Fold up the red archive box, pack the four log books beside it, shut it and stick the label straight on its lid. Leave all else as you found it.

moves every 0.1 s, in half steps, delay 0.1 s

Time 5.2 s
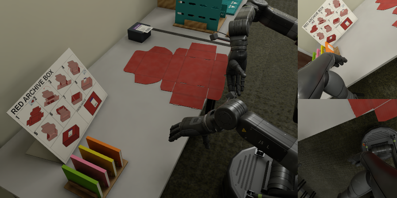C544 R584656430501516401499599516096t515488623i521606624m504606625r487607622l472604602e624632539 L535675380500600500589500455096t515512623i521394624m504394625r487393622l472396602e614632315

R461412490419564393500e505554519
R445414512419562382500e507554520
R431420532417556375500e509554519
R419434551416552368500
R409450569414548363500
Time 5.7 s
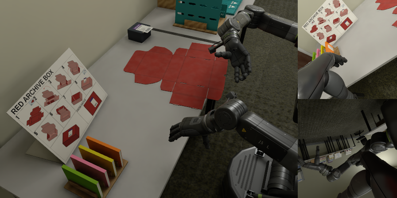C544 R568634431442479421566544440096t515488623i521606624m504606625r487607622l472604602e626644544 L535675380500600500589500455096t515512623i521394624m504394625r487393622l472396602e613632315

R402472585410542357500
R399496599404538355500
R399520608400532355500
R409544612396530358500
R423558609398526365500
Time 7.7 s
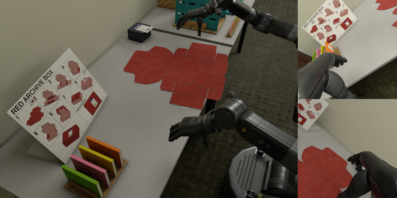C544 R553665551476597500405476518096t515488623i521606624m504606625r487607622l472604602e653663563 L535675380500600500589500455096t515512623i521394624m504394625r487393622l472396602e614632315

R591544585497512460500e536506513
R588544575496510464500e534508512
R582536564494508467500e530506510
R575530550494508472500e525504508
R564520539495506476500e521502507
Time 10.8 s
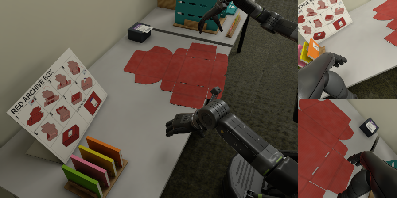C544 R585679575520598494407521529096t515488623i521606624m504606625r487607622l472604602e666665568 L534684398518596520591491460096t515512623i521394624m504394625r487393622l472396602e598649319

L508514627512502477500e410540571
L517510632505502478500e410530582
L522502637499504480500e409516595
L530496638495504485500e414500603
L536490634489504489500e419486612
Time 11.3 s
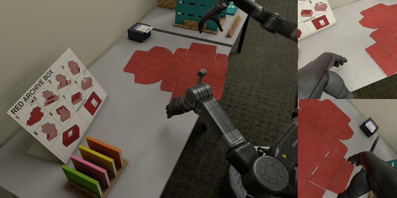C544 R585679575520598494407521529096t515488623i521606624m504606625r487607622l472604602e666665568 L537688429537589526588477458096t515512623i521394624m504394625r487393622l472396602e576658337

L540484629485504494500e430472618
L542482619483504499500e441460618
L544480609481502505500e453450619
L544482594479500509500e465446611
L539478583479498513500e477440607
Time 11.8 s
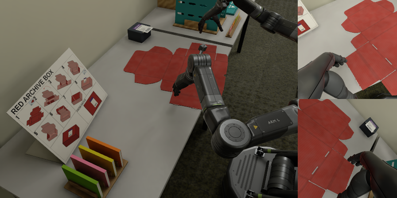C544 R586679575520598494407521529096t515488623i521606624m504606625r487607622l472604602e666666568 L546686459541590514585467459096t515512623i521394624m504394625r487393622l472396602e560651365

L536480571481496516500e488442597
L531478560482496518500e496444589
L528482548484496517500e502448579
L522484537487494516500e506454563
L516484528489494515500e509458551
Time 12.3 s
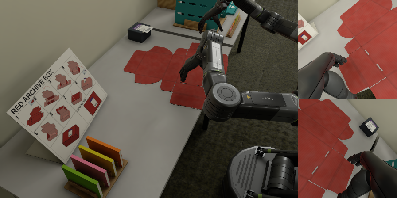C544 R586679575520598494407521529096t515488623i521606624m504606625r487607622l472604602e666665568 L554681477528596498590473467096t515512623i521394624m504394625r487393622l472396602e558634391

L511488520492496514500e509468541
L508492512496498509500e506480526
L504494506498500506500
hold
hold
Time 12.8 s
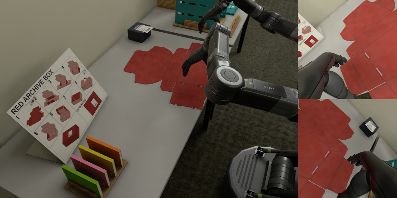C544 R586679575520598493407521529096t515488623i521606624m504606625r487607622l472604602e666666568 L556679481520598494593479471096t515512623i521394624m504394625r487393622l472396602e559629397

hold
hold
hold
L502498496
L502496494
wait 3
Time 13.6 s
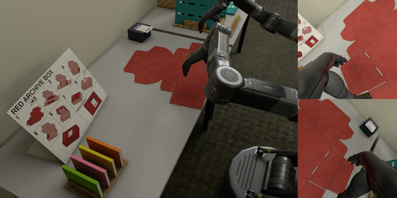C544 R586679575520598493407521529096t515488623i521606624m504606625r487607622l472604602e666665568 L556679481520598493593479470096t515512623i521394624m504394625r487393622l472396602e559629397

R470520516t500504501i500496501m500496500r500496500l500497502 L464520498t500496501i500504501m500504500r500505500l500503502
R439542538t500510501i500490501m500490500r500490500l500493504 L428544501500498500500t500490501i500510501m500510500r500510500l500507504
R419558549t500511501i500488501m500488500r500488500l500491504 L402560501t500489501i500512501m500512500r500512500l500509504
R417558550t500513500i500488500m500488500r500488500l501490504 L402560501t500488500i500511500m500512500r500512500l501510504
R419556551502498501500t500512500i500489500m500488500r500488500l501492503 L405556500502500501500t500488500i500511500m500512500r500512500l501508503e494536508
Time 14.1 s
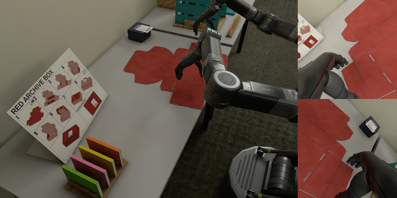C544 R576686581520598493407521529084t515497624i521595626m504597625r488597622l472597606e658666565 L545686481520598493593479471084t515503624i521405626m504403625r488403622l472403606e558634397

R426550548t500512500i500489500m500488500r500488500l500491502 L414552499t500488500i500511500m500512500r500512500l500509502e497530514
R453532530t500513500i500489500m500488500r500488500l500488501 L442534500t500488500i500511500m500512500r500512500l500512501
R480512511t500501500i500498500m500496500r500495500l500493500 L477514499t500494500i500506500m500507500r500507500l500508500
Rt500509499i500496499m500498499r500495500l500495500 Lt500492499i500504499m500502499r500505500l500505500
Rt499500500i500497500m500498500r500498500l500498500 Lt500501500i500502500m500502500r500502500
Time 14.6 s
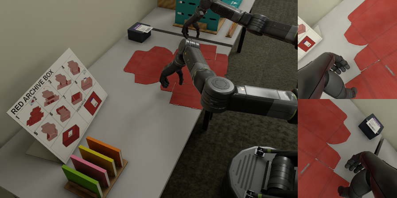C544 R562696591521598493407522528050t515514625i521579626m504580625r488579622l473581609e644663558 L527697482521598494593478471049t515485624i521421626m504421625r488421622l473419609e557640399

Rt500504500i500495500m500495500r500496500l500496500 Lt500497500i500504500m500504500r500503500l500503500
Rt500502500 Lt500491499i500505500m500503500
Rt501509499i500496500m500498500 Lt502476495i500512498m500506499
R500498496t502521496i500489498m500496499 L501498498t500499500i500501500m500501500
Rt500502500i500498500m500499500 Lt499508502i500496501
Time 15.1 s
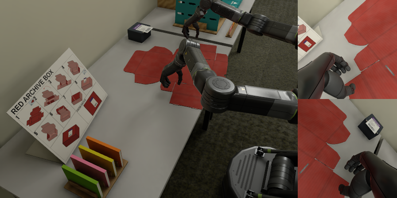C544 R562696591520598494407521529039t515520624i521574625m504575625r488575622l473577609e644663558 L528696482520598494593479471030t516472623i521430625m504426625r488425622l473423609e557640399

Rt499492501i500504500 Li500494501
Ri500506501 L501498498
Lt500502500
hold
R502518496 L501518498
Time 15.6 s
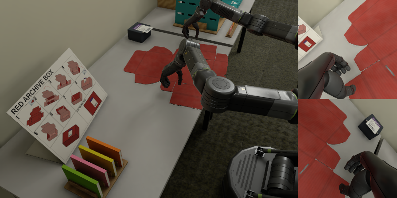C544 R562697591520598494406521529039t515520624i521574625m504574625r488575622l473577609e644663558 L528696482520598494593479471040t515480625i521426625m504426625r488425622l473423609e557640399

R502556496 L503556499
R503578497 L503580497
R503570499 L503572497
R503542499 L501544498
R503524497 L502526496
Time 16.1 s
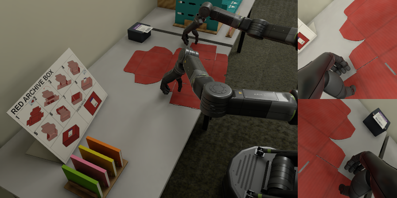C544 R562709591520598494407521529040t515519624i521574625m504574625r488575622l473577609e645670558 L528709482520598494593479471040t515481625i521426625m504426625r488425622l473423609e556647399

R502512496 L502514496
R502504496
hold
hold
R506500490 L508502501
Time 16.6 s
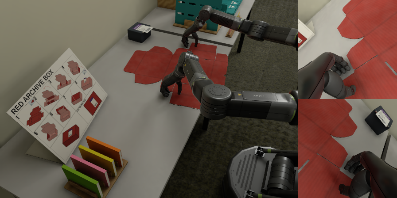C544 R562712590519598494406520529039t515519624i521574625m504574625r488575622l473577609e646671558 L528712482520598495594480471040t515481625i521426625m504426625r488425622l473423609e556649399

R513498484 L516500502
R527498476i501501500 L528500501e500494504
R539498473501502498500 L535500493
R553498470500504500500i500501500 L545500484498506499500
R560500471500508500500 L547500474498510499500
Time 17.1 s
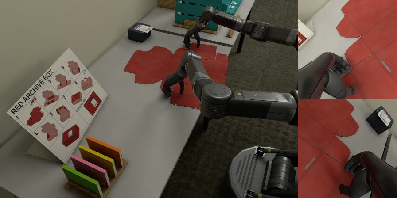C544 R567712586520598494407520529040t515519624i521575625m504574625r488575622l473577609e655676561 L532712482519598494594480471040t515481625i521425625m504426625r488425622l473423609e556648398

R564500470498510499500e566514523 L534502464499514497500
R559500468499510497500 L514502456501514498500
R542500457499510497500 L493502449501510498500
R522500442499508497500 L483502446498508499500
R508500434498508499500i500499500 L478500443498506499500e503498451
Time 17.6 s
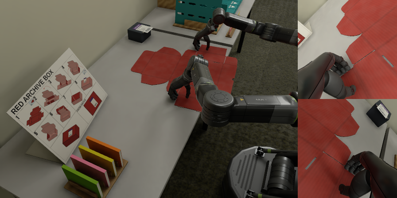C544 R579712579519598493409520536040t515519624i521575625m504574625r488575622l473577609e667679565 L537712474519598493591480462040t515481625i521426625m504426625r488425622l473423609e556648389

R500500431498506499500 L478500443498506499500e505494452
R497500429498506499500 L475500444e506496455
R493498428501506498500 L475500446501504498500i500498501e506500453
R490498431 L474500448501504498500
R486498434500504500500i501501500 L474500448498504499500
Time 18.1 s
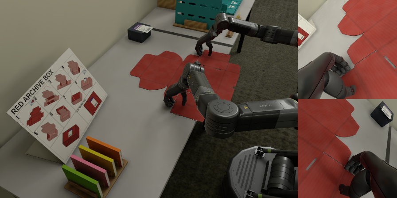C544 R579712564518598492411520542040t515519624i521573625m504574625r488575622l473577609e667681563 L531712462519598492589480459040t515481625i521427625m504426625r488425622l473423609e557647377

R483498441498502499500i501502501 L480502455
R482500449 L484502461
R482498454 L487502464i500497500
R486500462 L487502464
R491500475 L493502475
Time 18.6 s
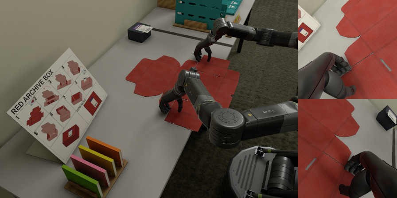C544 R575712549519598491412521543040t515519624i521574626m504574625r488575622l473577609e660684560 L526712451518598491588479457040t515481625i521426626m504426625r488425622l473423609e559648368

R496500488500500500500
R499500497i500502500 Li499498500
hold
hold
R497482503i500503500 L499482502t500495500i500504500m500505500r500505500l500505500
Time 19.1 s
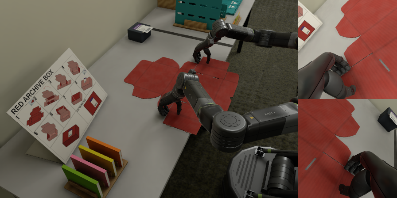C544 R574712547519598491412521543040t515519624i521573625m504574625r488575622l473577609e659685559 L525712449518598491588479457040t515481625i521425625m504426625r488425622l473423609e560648367

R494464504 L499462508i500505500
R499440502i500501500 L511436522t500495500i500505500m500505500r500505500l500505500e498468514
R512426496i500499500 L527424528t500495500i500505500m500505500r500505500l500505500e497460523
R520416493 L540420534t500496500i500505500m500504500r500505500l500505500
R521422491i500499500 L541426532t500495500i500505500m500505500r500505500l500505500
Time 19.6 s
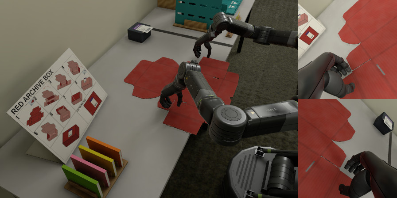C544 R574701547519598491412521543041t515519624i521575625m504574625r488575622l473577609e657680560 L527700453519598491588479457026t515474625i521432625m504433625r488433622l472431609e559643369

R513448495 L525450523t500495500i500505500m500505500r500505500l500505500
Lt500495500i500505500m500505500r500505500l500505500
R501496498 L502498501t500495500i500505500m500505500r500505500l500505500
Lt500495500i500505500m500505500r500505500l500505500
Lt500495500i500506500m500505500r500505500l500505500
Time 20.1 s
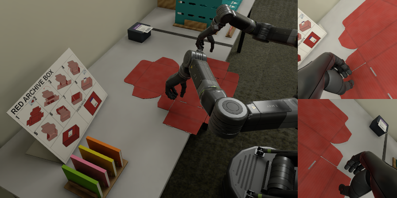C544 R576692546519598491412521543040t515519624i521575625m504574625r488575622l473577609e655676561 L531693457519598491588479457011t515466625i521440626m504441625r488441622l472439609e559639372

Lt500495500i500506500m500505500r500505500l500505500
Lt500495500i500506500m500505500r500505500l500505500
R504498502 L503496499t500495500i500505500m500505500r500504500l500504500
Lt500495498i500504498m500502499
Lt501484494i499510496m500504498
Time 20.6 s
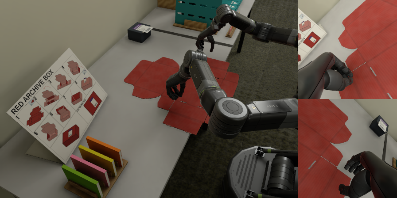C544 R576692546519598491412521543040t515519624i521575625m504574625r488575622l473577609e655676561 L532692456519598491588479457000t515459625i521448626m504449625r488448622l472446609e559639372

Lt502481492i499511495m500505498
Lt501491497i499506498m500502499
Lt501498500i500504499m500500501
Rt505502501i500504500m500501500 Lt501498499i500503499m501500500
Rt528515499i501519499m500513503r500505501l500501500
Rt548536486i503541492m500538501r498524501l497509499 Lt501497499m500501500
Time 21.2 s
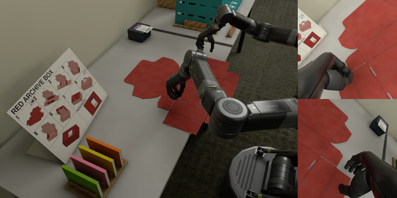C544 R576692546519598491412521543041t519520625i521578626m504575625r488575622l473577609e655676561 L532692456519598491588479457000t514458624i521448626m504449625r488449622l472447609e559639372

Rt546555469i505558476m500559490r497544494l493523493
Rt519562457i504542477m500556479r496555480l490533486
Rt492550463i502520485m500537478r497541477l492531483 Lm500500499
Rt486527480i501505495m500516486l496517488
Rt490510493i501505494m500506493r499509491l499507493
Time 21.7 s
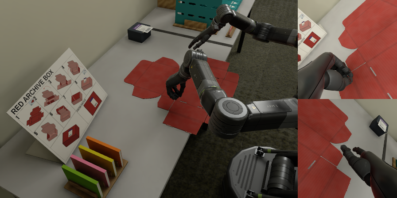C544 R576692546519598491412521543032t564598578i526639602m504650606r483639603l462616593e655676561 L532692456519598491588479457000t515458624i521448626m504450625r488449622l472447609e559639372

Rt494503499m500500499l499504495
R498502504500496504500m500503496l499505494 L513498501507506505500
R495508513501488509500 L532500500514514512500
R491514522501482513500t499501500 L549500501521520517500
R489516526499478517500 L556500501524522521500
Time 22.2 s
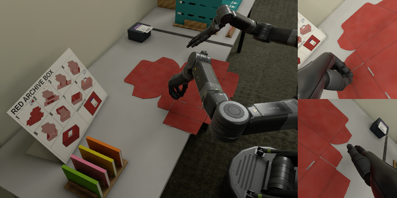C544 R575694548516598492409518539028t556603575i527643597m504650607r482645597l461622585e657677561 L535693457513599495586486451000t515458624i521448626m504449625r488449622l472447609e560639369

R489518526499478517500 L556500501524522521500
R489518528499478517500 L556502501524522521500
R489516528499480517500t501500500 L556502501524524521500e519518454
R489516528499480517500 L556502501524524521500
R489516526501478518500t499500500 L556502501526524521500
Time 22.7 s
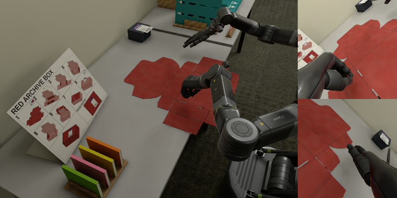C544 R571698555503600493402504521028t556604575i527643597m504650606r482645597l461623585e664680563 L548693458496599515575512435000t515458624i521448626m504449625r488449622l472447609e564644357

R489518526499478517500t497501500 L555504503525522519500
R487518527499478517500t499500500 L555506508525524519500
R487518527499480517500t499501500 L556508510524524521500
R489518528501480518500t501500500 L557514515524524521500
R489518526501480518500 L558518522524522521500
